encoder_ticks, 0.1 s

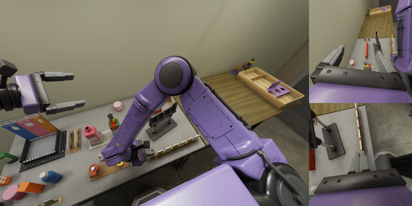R joints 115 -10 48 110 84 97 159, 311 -87 952, 1 -65 -76, -100 -2 0, 4. L joints 127 70 70 120 126 44 -73, 486 106 1280, 33 -84 -44, -90 -14 -41, 94. Torso joints 843. Base. Camera 122 -29 1555, 60 -24 -76, -37 -93 0
3358,1933,2597,3303,2999,3148,3858,4,3489,2847,2839,3411,3487,2547,1222,94,843,0,0,2048

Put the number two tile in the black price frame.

3436,1932,2623,3342,2986,3148,3769,0,3488,2848,2839,3412,3487,2547,1222,94,844,0,0,2048
